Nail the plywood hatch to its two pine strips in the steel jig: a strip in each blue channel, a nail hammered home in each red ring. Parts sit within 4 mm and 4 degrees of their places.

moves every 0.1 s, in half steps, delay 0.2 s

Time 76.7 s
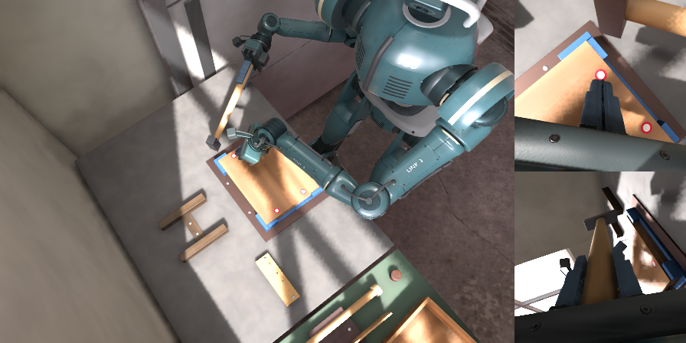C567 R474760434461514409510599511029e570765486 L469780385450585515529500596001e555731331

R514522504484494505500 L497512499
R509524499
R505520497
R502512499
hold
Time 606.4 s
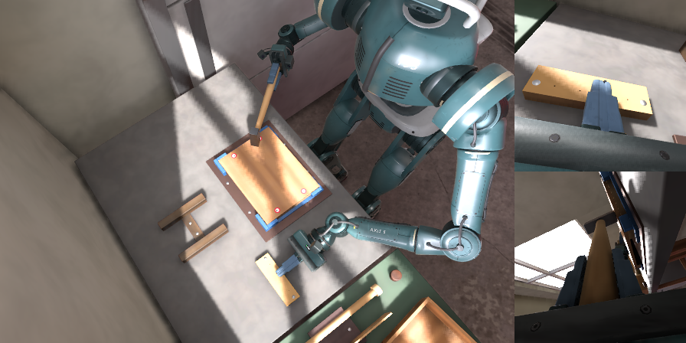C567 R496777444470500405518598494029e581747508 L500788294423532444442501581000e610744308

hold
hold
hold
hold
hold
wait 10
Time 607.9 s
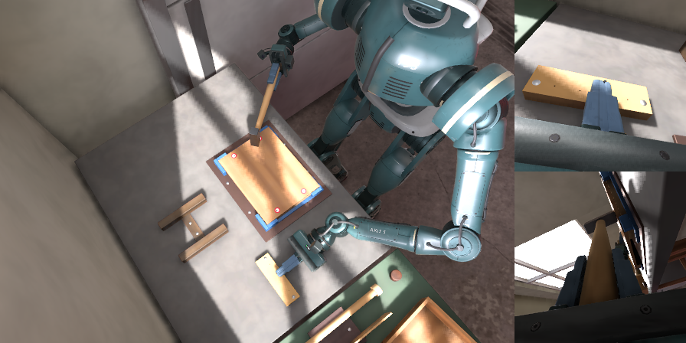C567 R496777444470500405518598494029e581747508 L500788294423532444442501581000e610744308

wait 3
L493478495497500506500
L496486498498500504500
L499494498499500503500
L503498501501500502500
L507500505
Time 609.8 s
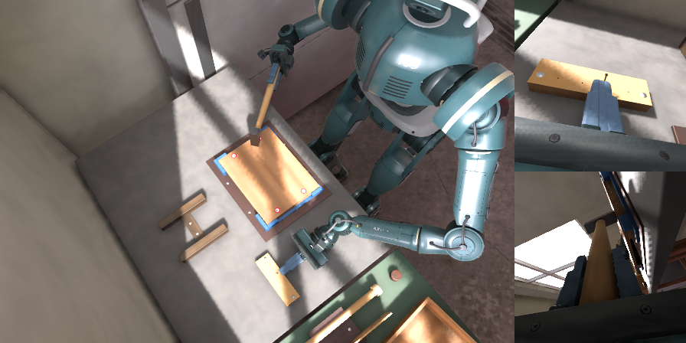C567 R496777445470500405518598494029e581747508 L502789295423533445442501581000e612744308

L495500499
L488498495498500501500
L484498493
L486496492
L490492494499500503500
L490486494
L493490495499500503500
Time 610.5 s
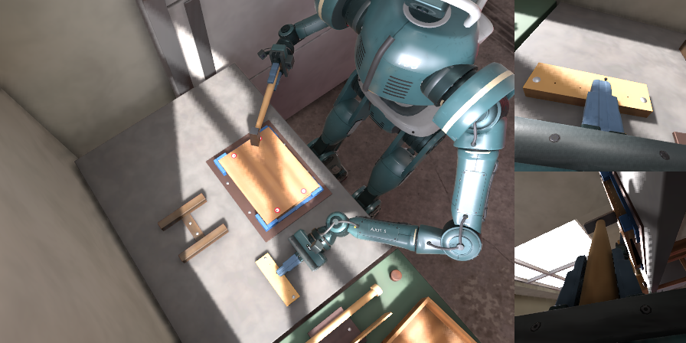C567 R496777445470500405518598494029e581747508 L500789294423532444442501581000e610744308

L493490495
hold
hold
L496494498498500501500
L500498500500500500500
L504502502
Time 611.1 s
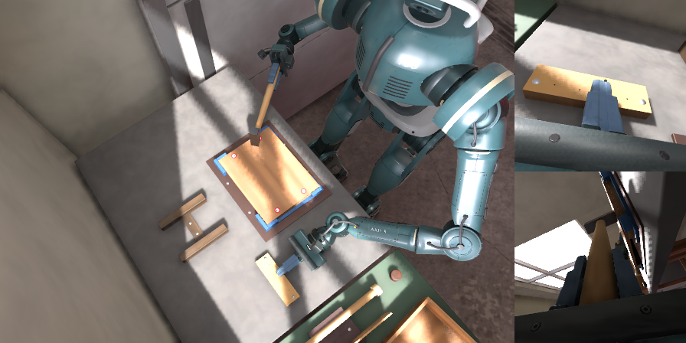C567 R496777445470500405518598494029e581747508 L500788294423532444442501581000e610744308

L506504506
L508504507
L508502507
hold
L503500501
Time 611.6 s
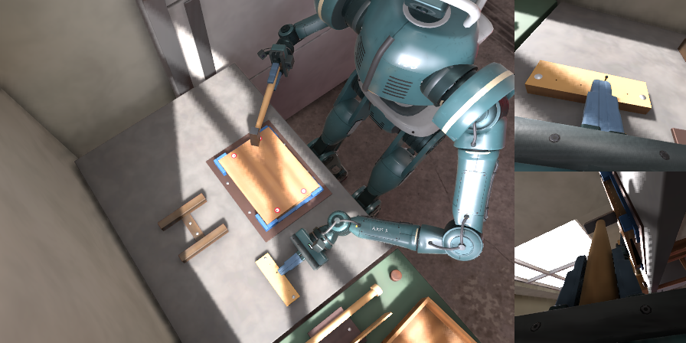C567 R496777445470500405518598494029e581747508 L502789295423532444442501581000e612744308

hold
hold
L500500500500500500513
hold
hold
hold
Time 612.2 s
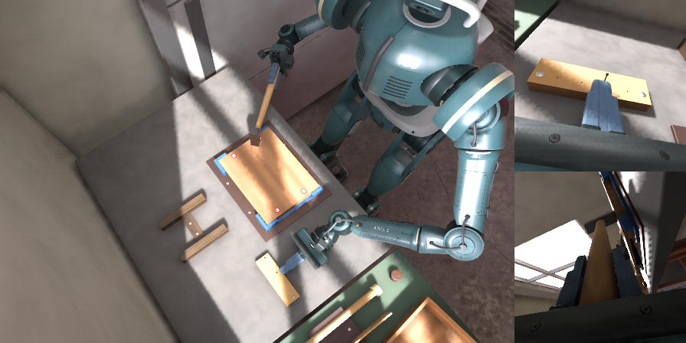C567 R496777445470500405518598494029e581747508 L502789296423532444442501581006e612744308

hold
L497500499502500496500
L496500500505500493500
L495500499507500492500
L493500500507500492500
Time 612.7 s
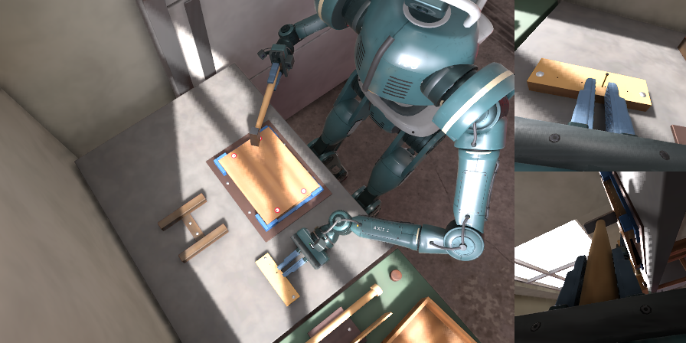C567 R496777445470500405518598494029e581747508 L502789296424534445442501581013e612743308

L492500498507500492500
L489500497507500492500
L489500497507500492500
L486500496507500492500
L486500496506500494500
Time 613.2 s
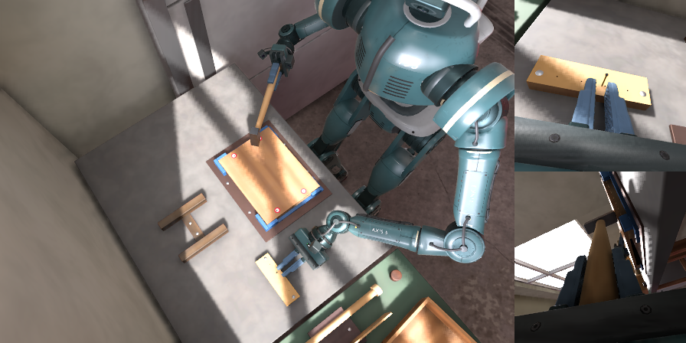C567 R497777445470500405518598494029e581747508 L501789296428544447441501581012e610740306

L486500496503500498488
hold
L489500493
L495500499500500500500
hold
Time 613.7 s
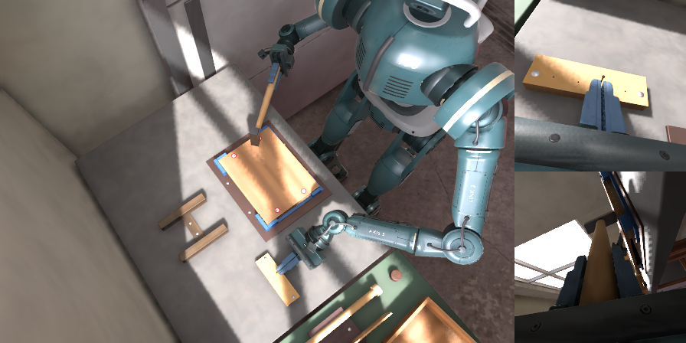C567 R496777445470500405518598494029e581747508 L500789295430549448441501581000e608739305

hold
L495500499501500502514
hold
hold
hold
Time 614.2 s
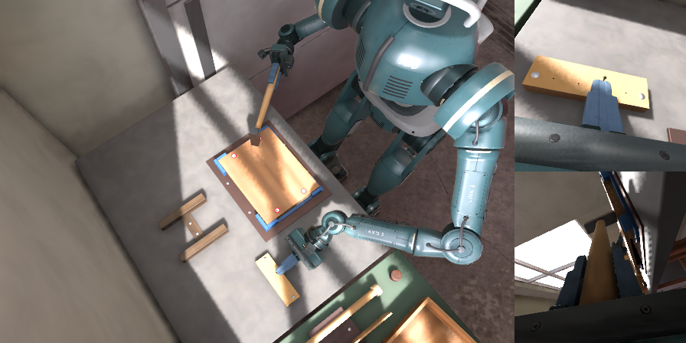C567 R496777445470500405518598494029e581747508 L500789296430549449441500581003e607739305

hold
hold
L500500500500500500486
hold
hold
hold
